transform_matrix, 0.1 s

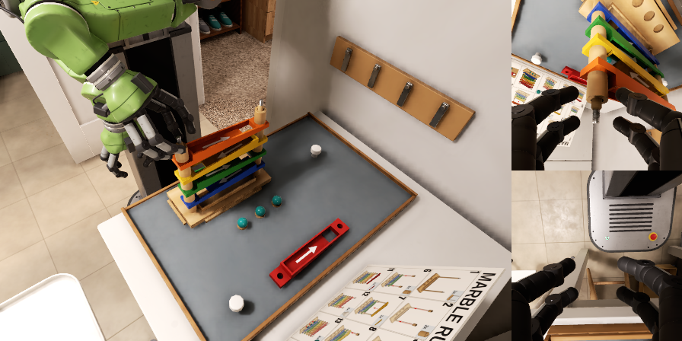R 134 -185 799, -9 0 -100, 0 100 0, 44, tips 18 -30 146, 18 30 147, -18 30 146, -18 -30 147. L 337 -131 1017, 49 40 -77, -64 77 -1, 38, tips 18 27 147, 18 -27 147, -18 -26 147, -18 27 147. Base. Camera 751 -303 1446, -48 44 -76, 62 78 6
right matrix: -0.996 0.004 -0.088 0.134 0.004 1.000 0.004 -0.185 0.088 0.003 -0.996 0.799; gripper: 0.044; thumb: 0.018 -0.030 0.146; index: 0.018 0.030 0.147; middle: -0.018 0.030 0.146; ring: -0.018 -0.030 0.147
left matrix: -0.591 -0.641 0.490 0.337 -0.498 0.767 0.403 -0.131 -0.635 -0.006 -0.773 1.017; gripper: 0.038; thumb: 0.018 0.027 0.147; index: 0.018 -0.027 0.147; middle: -0.018 -0.026 0.147; ring: -0.018 0.027 0.147
base: 0.000 0.000 0.000

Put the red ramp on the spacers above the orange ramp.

right matrix: -0.996 0.004 -0.088 0.134 0.004 1.000 0.003 -0.186 0.088 0.003 -0.996 0.799; middle: -0.018 0.029 0.146
left matrix: -0.581 -0.682 0.444 0.338 -0.545 0.732 0.410 -0.136 -0.604 -0.004 -0.797 1.031; gripper: 0.044; thumb: 0.018 0.030 0.147; index: 0.018 -0.030 0.147; middle: -0.018 -0.030 0.147; ring: -0.018 0.031 0.147
